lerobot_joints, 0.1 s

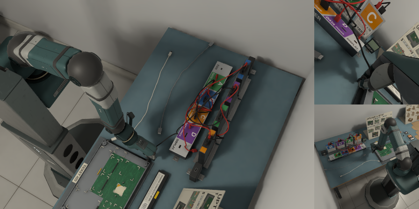R joints 94 60 122 -43 -6, 37 -464 33, -7 -7 -99, 1 -100 7, 0, tips 15 34 126, 17 52 126, 6 44 68. Torso joints 768. Base. Camera -303 -807 1431, 36 28 -89, 49 -87 -7
{"j1.pos": 94.3, "j2.pos": 60.0, "j3.pos": 122.1, "j4.pos": -43.5, "j5.pos": -6.4, "grip.pos": 0, "thumb_x.pos": 15.2, "thumb_y.pos": 34.2, "thumb_z.pos": 125.8, "index_x.pos": 16.6, "index_y.pos": 52.0, "index_z.pos": 125.7, "middle_x.pos": 6.1, "middle_y.pos": 44.0, "middle_z.pos": 67.7, "t1.pos": 768.2, "forward.pos": 0.0, "left.pos": 0.0, "turn_left.pos": 0.0}

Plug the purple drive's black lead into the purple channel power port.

{"j1.pos": 94.4, "j2.pos": 60.2, "j3.pos": 122.0, "j4.pos": -43.5, "j5.pos": -6.5, "grip.pos": 0, "thumb_x.pos": 16.2, "thumb_y.pos": 49.2, "thumb_z.pos": 121.8, "index_x.pos": 18.6, "index_y.pos": 42.1, "index_z.pos": 122.7, "middle_x.pos": 6.1, "middle_y.pos": 44.0, "middle_z.pos": 67.8, "t1.pos": 768.1, "forward.pos": 0.0, "left.pos": 0.0, "turn_left.pos": 0.0}
